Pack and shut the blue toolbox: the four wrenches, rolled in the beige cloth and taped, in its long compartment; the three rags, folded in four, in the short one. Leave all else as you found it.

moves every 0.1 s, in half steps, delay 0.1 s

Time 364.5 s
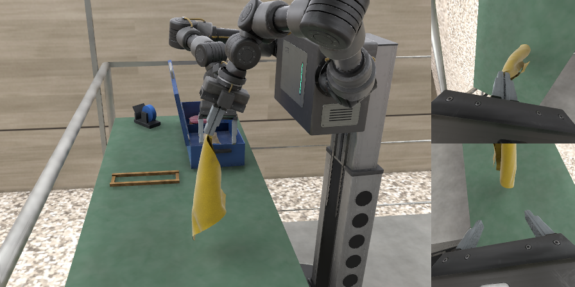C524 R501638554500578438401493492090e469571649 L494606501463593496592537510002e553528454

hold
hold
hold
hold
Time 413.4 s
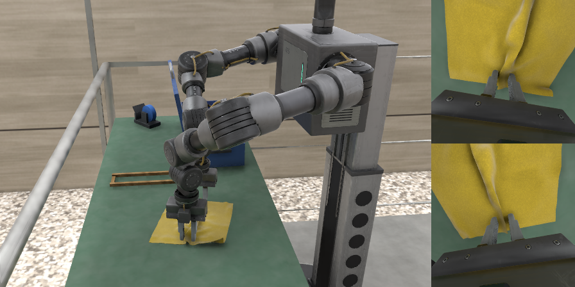C524 R486696558500600497401501516023e479595612 L479696513500600503599500485023e508589473

hold
hold
hold
hold
R500504500500500500495 L500506500500500500494
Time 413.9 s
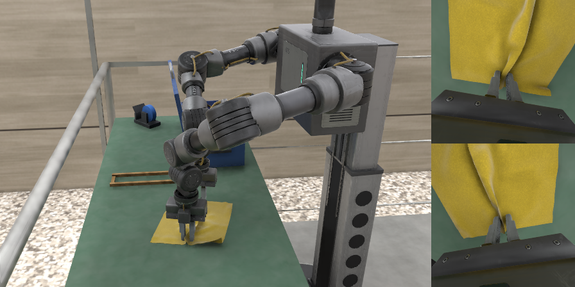C524 R486696558501600496401501516013e479595613 L479696513500600503599500485014e509589473

hold
hold
hold
L502506499500500500495
hold
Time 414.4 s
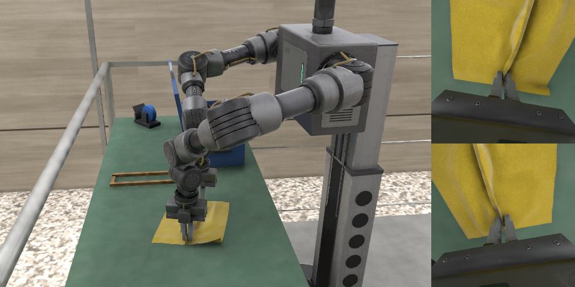C524 R486696558500600496401501516009e479595613 L479696513500600503599500485007e508589473

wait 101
R500502500
hold
hold
L502504499
hold
R500500500 L500502500
R500498500 L500500500
R500496500 L500498500
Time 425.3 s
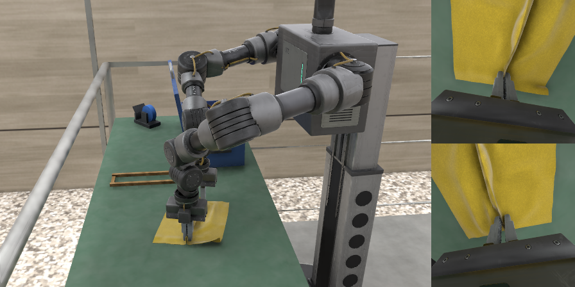C524 R486696558501600496401501516009e479595613 L479696513500600503599501485002e509589473

R500496500
R500496500 L500496500
R500494500500500500495 L500492500
R500490500 L500488500
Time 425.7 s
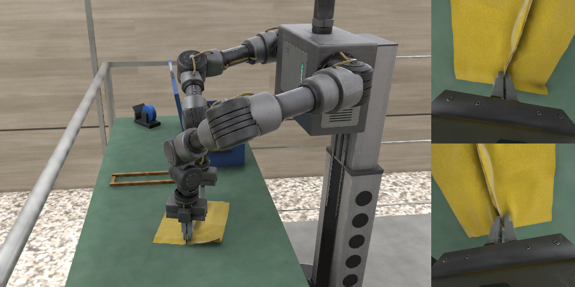C524 R486695558501600496401501516007e479594613 L479695513500600503599500485002e509588472

R500486500 L502486499
R500482500 L502482499
R500478500 L500478500
R501480502 L498480501
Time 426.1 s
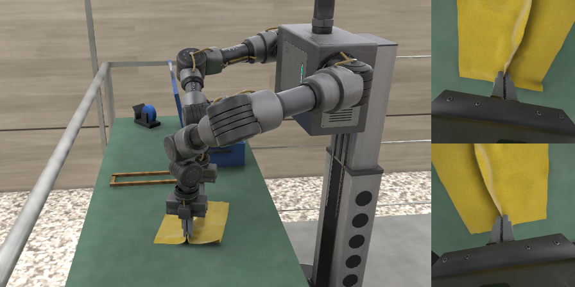C524 R486692558501600496401501516002e478592613 L479692513500600503599500485002e509586472

R501486502 L500486500
R500492500 L502492499
hold
L500500500
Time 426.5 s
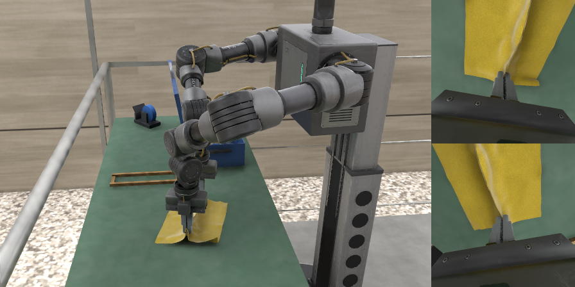C524 R486689558501600496401501516002e478590614 L479689513500600503599500485002e509584471

hold
hold
R501490502 L502488501
R502478501498498501500e497494503 L505476503e503478495
R503466503e494472508 L505466503502498499500e502474493
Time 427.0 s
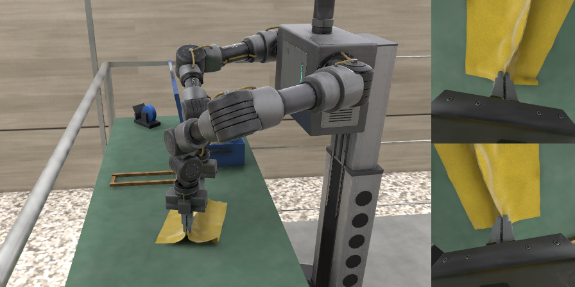C524 R486687558501600496401501516002e478590614 L479687513500600503599500485002e509583471

R505460505e494462508 L507460504e504470491
R505456505499498498500e494466508 L509458504502498499500
R503454503499496498500e494466510 L507454504
R503458503 L509458504500498500500
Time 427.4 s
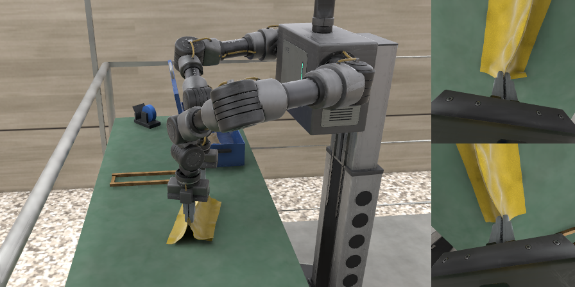C524 R487679559501600495401502514002e476583616 L481679513500600504599501486002e511577469

R505464505498498501500 L510464506502496499500
R508470508499496502500 L515470509502494499500
R507474511499494502500 L517474510500494500500
R507476513501492502500 L520474513501492502500
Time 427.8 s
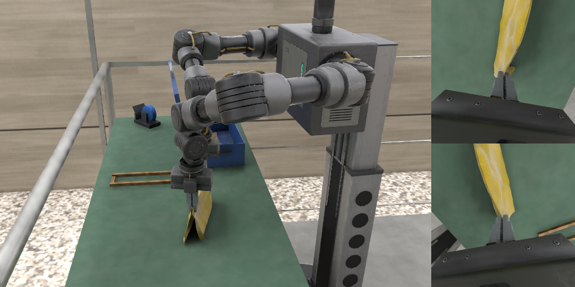C524 R488671561500600494401501511002e475577618 L483671515500600505599501490002e513572467

R508476516501490502500 L523476517502490501500
R509478518499490502500 L527478518502490501500
R511480518499490502500 L527480518501490502500
R509482518499490502500 L525482518501490502500
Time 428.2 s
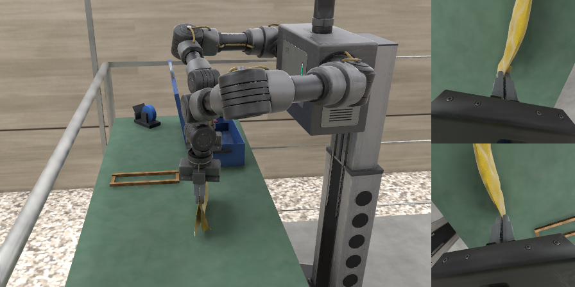C524 R490666564499600493400499504002e475573621 L488666518498600506600503497002e514569466

R508484516499490502500 L523484517500490500500
R507488513501492502500 L518488514500492500500
R505490509501494502500 L513490509500494500500
L507494504
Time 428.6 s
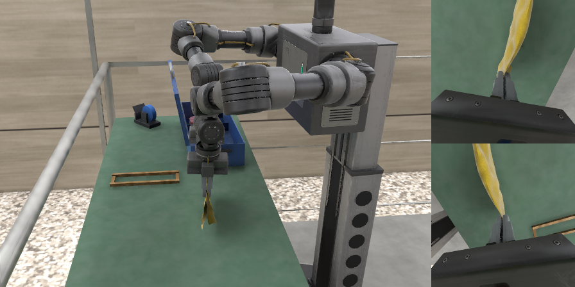C524 R492663567497600493400497498002e474570624 L493663521496600506600503503002e514567466

L502498501
hold
hold
hold
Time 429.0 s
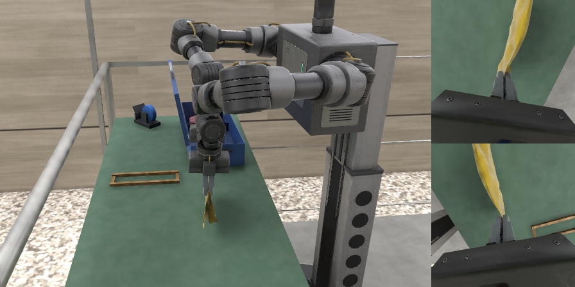C524 R492663567497600493400497497002e474570624 L493663521496600506600503504002e514567466

hold
hold
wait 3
R503504503504498499500 L504504501502498499500e501498498
R503510505510498497500 L507510502501498498500
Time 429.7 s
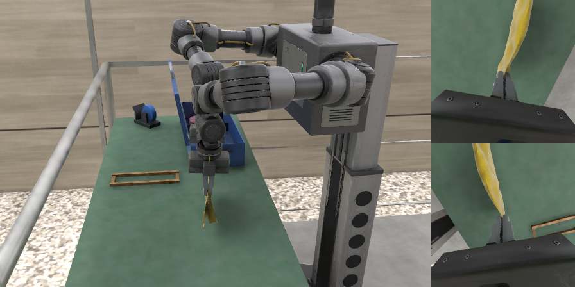C524 R492663567497600493400497497002e474570624 L493663522496600506600503504002e514567466

R503516505514496496500 L509516502501496496500
R503520505515496496500 L511520503500496494500
R504520507515496494500 L511520503500498492500
R503520505511498493500 L507520504502498491500
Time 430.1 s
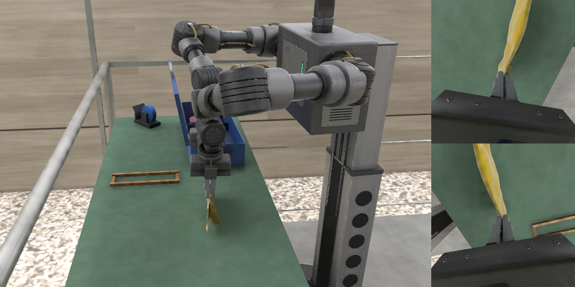C524 R492666568500600502400500494002e475571620 L495666522499600507600500506002e514569466

R497520505507498494500 L499522504502498493500
R491522505504500493500 L493522504500500494500
R485524504500500494500 L484522502500500494500
R480524503500500494500 L480524501500500494500
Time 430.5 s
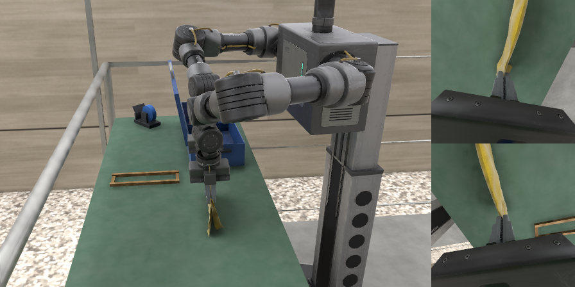C524 R492670569505600508400506493002e476575617 L495671523505600508600495507002e512572468

R478524502500500494500 L478524502500500494500
R477522500500500494500e498512501 L477522500500500494500
R475522500499500496500e498508501 L475522500500500494500
R473524499499500496500 L473524499501500496500
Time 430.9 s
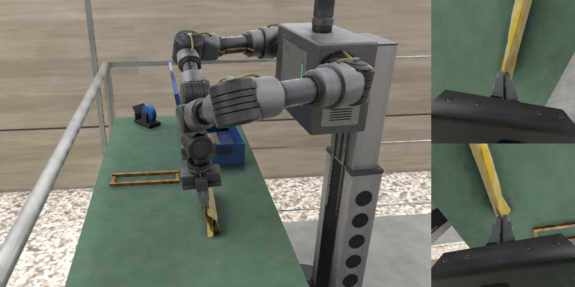C524 R487676570510599508401511493002e476578618 L491676523510599508599489507002e509576471

R473524499500500494500 L473524499501500496500
R472526497500500494500 L474526497501500496500
R470526496501500496500 L470526496501500496500
R470526496501500496500 L470526498500500494500
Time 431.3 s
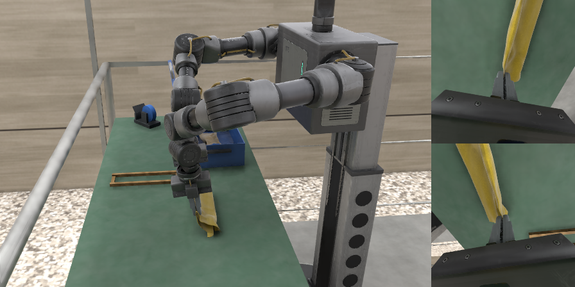C524 R481681569515599508401515494002e476582617 L485681523514599509599486506002e507580475

R470524498501500496500 L470524498498500494500
R473524499501500496500 L470524498499500496500
R475522498499500496500 L475524498
R474522497 L477522498501500498500
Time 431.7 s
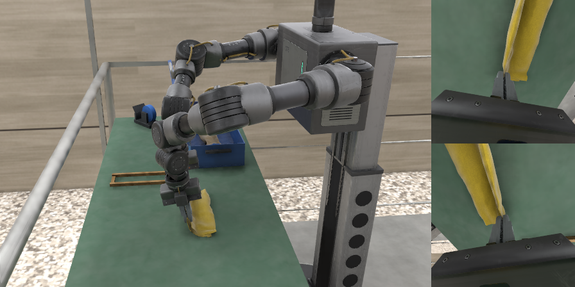C524 R475687569518598509402519494002e478586613 L478687522518598509598481506002e503584481

R476520496500500500500 L476518496
R479518497 L479518497
R483514498499500498500 L483516498
R487510499 L487510499499500498500
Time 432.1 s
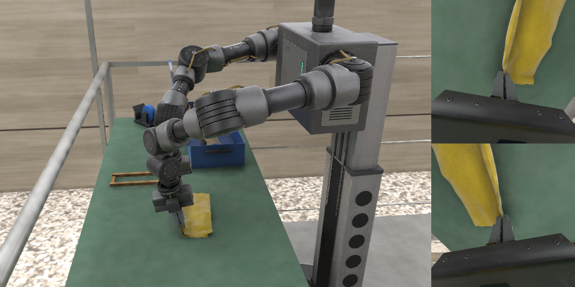C524 R470691568519598509402520494002e480591610 L473691521519598509598480506002e501588486

R494506500 L493504498
R498502501
L501500502
hold
hold
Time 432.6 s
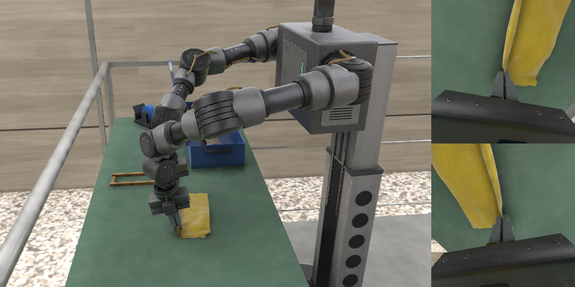C524 R468693568520598508402521494002e481592609 L471693521520598509598479506002e500589488

hold
R509488502501500502500 L511488501
R521474503 L521474501499500502500
R530462502501500502500 L530462502499500504500e512464468
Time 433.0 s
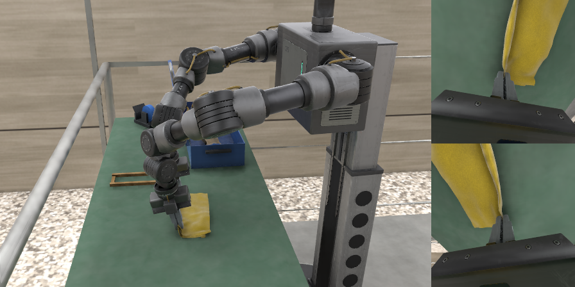C524 R469691568519598509402520494002e480591609 L473691521520598509598479506002e501589487

R536456503499500504500 L535456505501498504500
R539454506499500504500 L538454504501498504500
R539454506499500504500 L538454504499500504500
R538456504499500504500 L538456504500500506500
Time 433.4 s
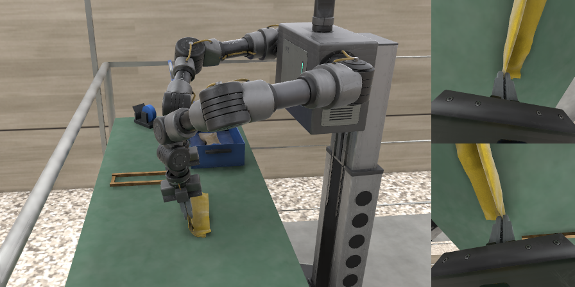C524 R477682569516598508402516494002e477584616 L480682522516598509598484507002e504581479

R538458504500500506500 L538458504500500506500
R540458504500500506500 L540458504500500506500
R540462504500500506500e502464501 L539460506500500506500
R538466504500500508500e503454497 L537466507500500506500
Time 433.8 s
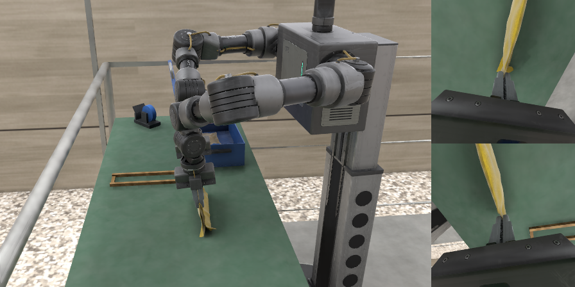C524 R485673570511599507401511494002e475578619 L489673523510599508599489507002e509575472

R539472506500498506500e508460492 L538472504500500506500
R538478504500498506500e505476495 L540478504500500506500e513478486
R538484504500500506500 L540482504498500507500
R538486504500500506500 L536486505498500507500
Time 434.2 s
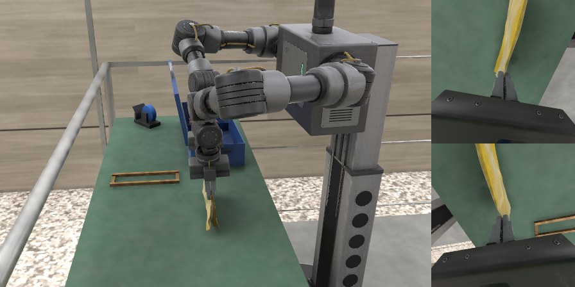C524 R493667571505600507400505493002e476570618 L497667524505600508600495507002e512570468

R536490505500500506500 L536490505500500506500
R532492504500500506500 L532492504
R523494502 L523494502501500504500
R513496501 L513496501
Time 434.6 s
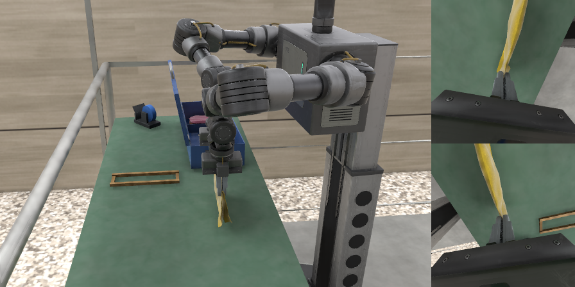C524 R501665572500600506400500493002e477568616 L504665525501600507600499507002e513569467

hold
hold
hold
hold
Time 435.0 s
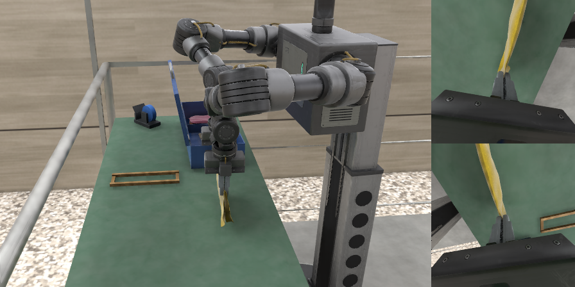C524 R502665572500600506400501493002e477568616 L505664525500600507600500507002e514568466

hold
R500500500501500502500 L501500502498500501500
L501500502
hold
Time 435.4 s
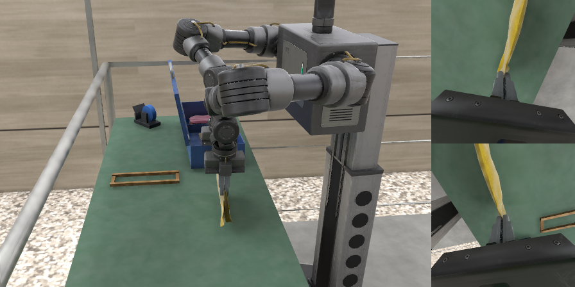C524 R502665571499600507400500493002e477568615 L505665525500600507600500507002e514568466

hold
hold
hold
hold
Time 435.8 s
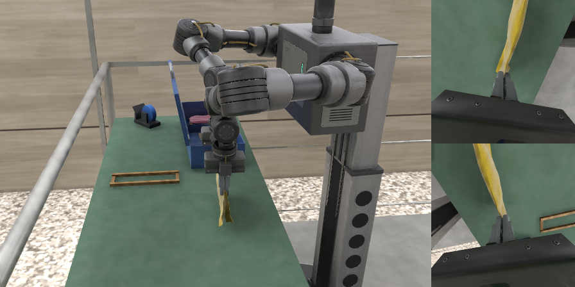C524 R502665572499600507400500493002e478568615 L505665525500600507600500507002e513568467

hold
hold
hold
hold
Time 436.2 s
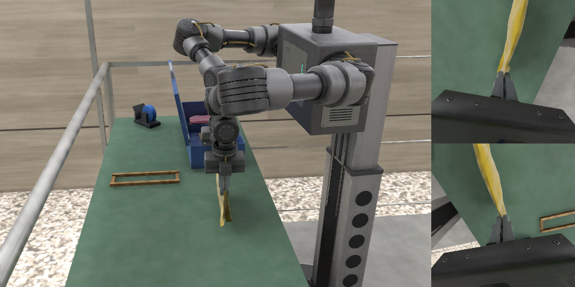C524 R502665572499600507400500493002e478568615 L505665525500600507600500507002e513568467

hold
hold
hold
hold
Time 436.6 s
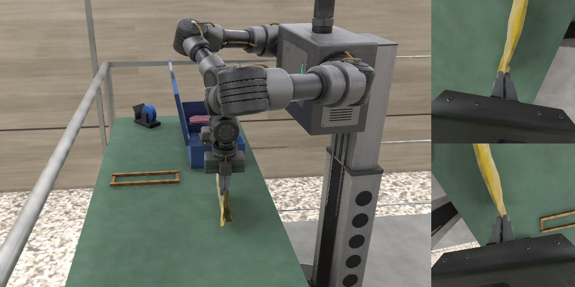C524 R502665572499600507400500493002e478568615 L505665525500600507600500507002e513568467

hold
hold
hold
hold
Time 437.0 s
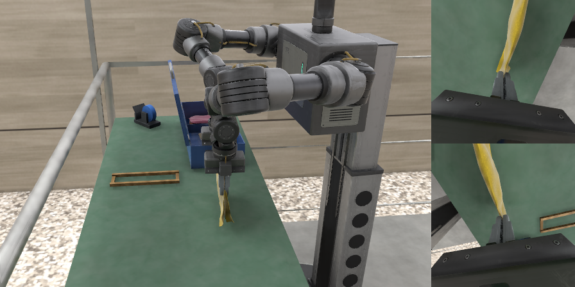C524 R502665572499600507400500493002e478568615 L505665525500600507600500507002e513568467

hold
hold
hold
hold
hold
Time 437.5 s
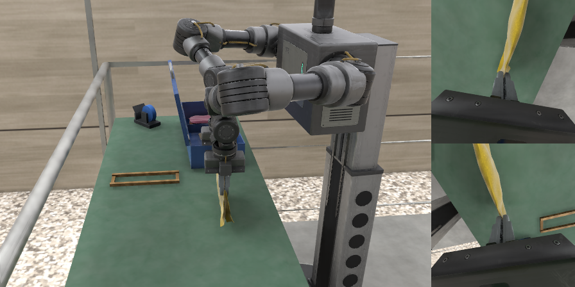C524 R502665572499600507400500493002e478568615 L505665525500600507600500507002e513568467

hold
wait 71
R485500500 L485500500
R468500498 L468500498501500502500
R452500498499500502500 L452500498
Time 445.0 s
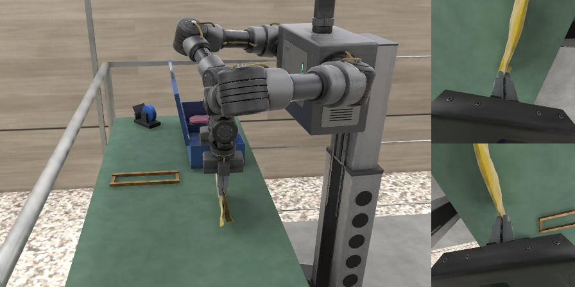C524 R500665571499600507400500493002e477568616 L503665525500600507600500507002e513568467

R444500498 L444500498499498504500
R439500498499500504500 L439500498
R437500498 L437500496499500504500
R442500499501500504500e499492504 L441500497e490494515
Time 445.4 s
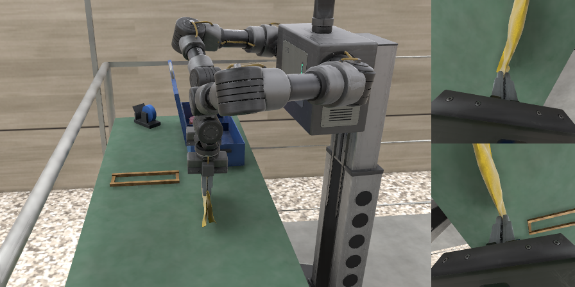C524 R487665571497600506400498493002e476568619 L491665524498600506600502508002e512569468

R446500498499498504500e501490502 L448500497499500504500
R449500497499498504500 L449500497500500506500
R450500499499500504500 L450500499500500506500
R450500499500500506500 L450500499
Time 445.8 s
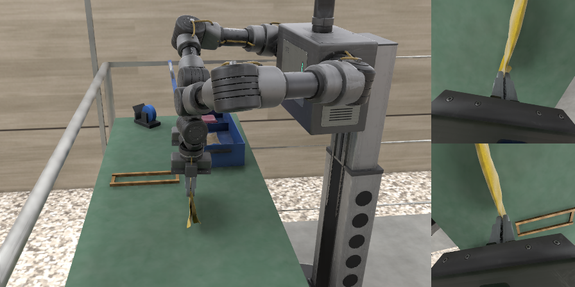C524 R476665570495600506400496493002e476567620 L479665524495600506600505507002e510568472

R450502499500500506500 L452502498499500504500
R458502499499500504500 L458502499500500506500
R467502499499500504500 L465502499
R479502499 L479504499
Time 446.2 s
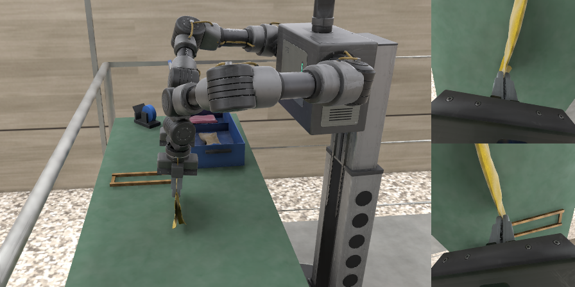C524 R466665570492600506401493493002e476567620 L469665523492599506599508507002e508569475

R489504499 L490504501
R496508501 L496506499501498502500
R500510500 L500508500
R500510500 L502510499
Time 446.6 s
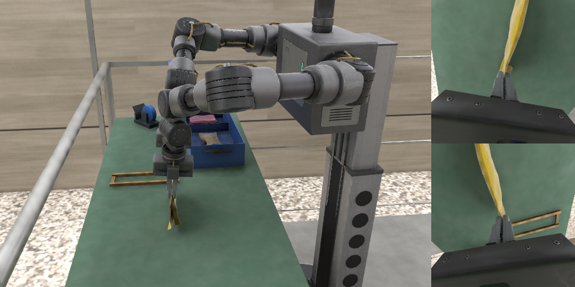C524 R463667570491599506401491493002e476568619 L467667523491599506599509508002e507570476

R504512501 L504512501
R517514502501500502500 L515514502499500502500
R530514504499500504500 L528514505499500504500
R538512504500500506500 L538514504500500506500
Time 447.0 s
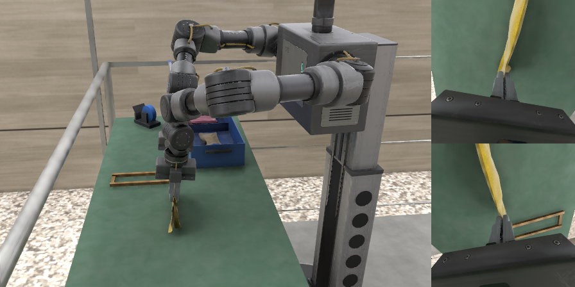C524 R466669570490599506401491493002e476570619 L469669524490599506599510508002e507572475

R540512504500500506500 L540514504500500506500e508504490
R540514504e502504493 L540514504499500504500
R538516504499500504500e502504493 L538514504499500504500
R536516505499500504500e505506486 L536514505
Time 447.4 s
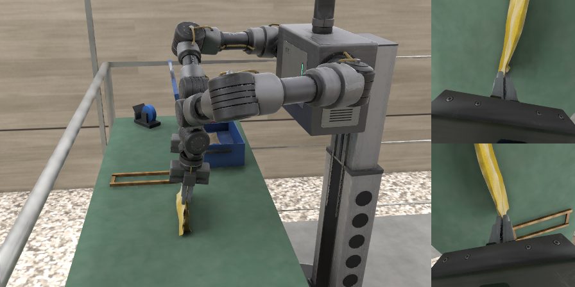C524 R474672571486599505401487493002e476572619 L478672525486599505599514508002e509573473

R536518505501500504500e502512491 L536518503501500504500
R530516502501500504500e502514491 L530516502499500504500
R528518503499500504500e503514489 L530520502499500504500
R526518503 L526518503
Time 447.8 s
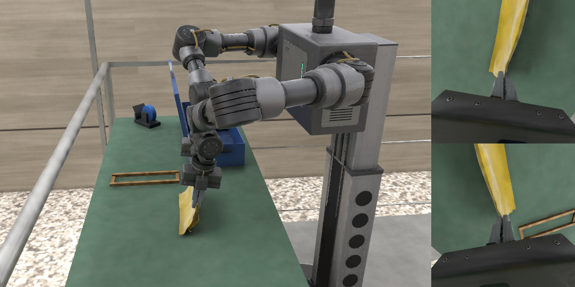C524 R481676572483598505402483493002e476574616 L485676525483598505598517508002e510576471

R526520503499500504500 L524520504499500502500
R528522503 L526522503499500504500
R528522503501500504500 L528522503
R528526503501500504500 L530524502501500504500
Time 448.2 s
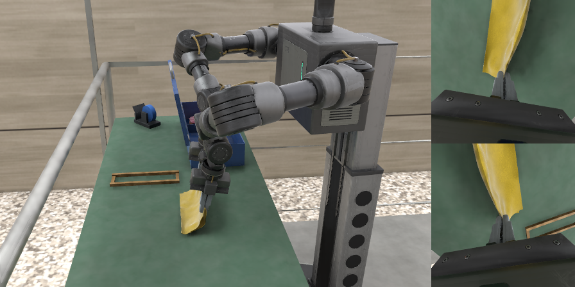C524 R487681573480598505402481493002e477578614 L490681526480598505598519507002e510580471

R530526502499498504500 L530526504499500504500
R528524503 L528526503499500504500
R526524503499500502500 L526524503499500504500
R524522504 L524522504
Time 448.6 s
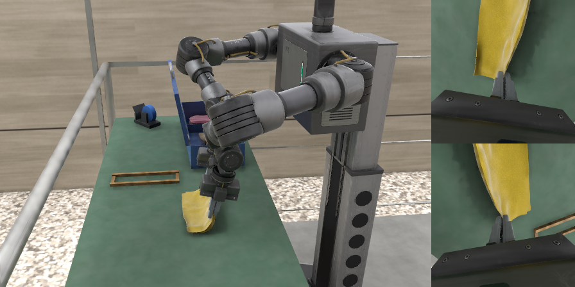C524 R493686573478597504403478492002e479583610 L497686526478597504597522507002e510586470

R526522503501500504500 L523520502
R521518503 L521518503501500502500
R521518501 L521518503
R517514502 L517514502
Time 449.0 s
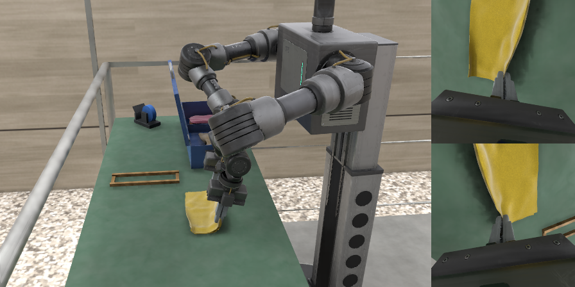C524 R498691574476597504403476492002e481587607 L501691527476597505597523508002e510591471

R511510501 L513510501
R504506501 L506506500
R502502501
hold
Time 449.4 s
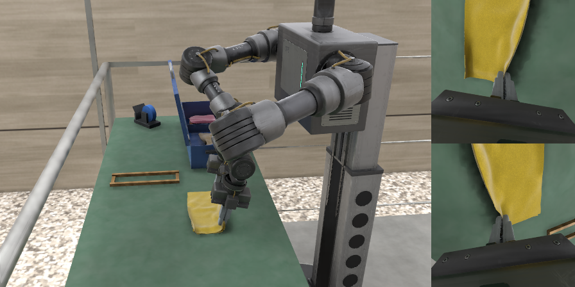C524 R500693574476597504403476492002e482590605 L504693527476597504597523508002e511594470

R500500500499500502500
hold
R500500500500500500500
hold
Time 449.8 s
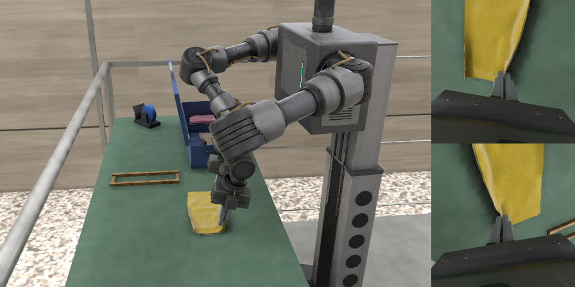C524 R500693574475597504403476493002e482590605 L504693527476597505597523508002e511594470

hold
R502500499500500500515 L502500501499500502514
R504500501500500500507 L504500501499500502507
R507500502 L506500500500500500500
